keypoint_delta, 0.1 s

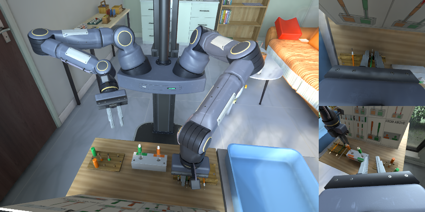R -153 473 490, 27 55 -79, -95 0 -32, 22. L 94 595 332, 1 100 0, -99 1 11, 16. Base. Camera 1401, 0 62 78, 100 0 0

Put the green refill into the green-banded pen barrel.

R500500500 L500500500504501499495501500 B500500500
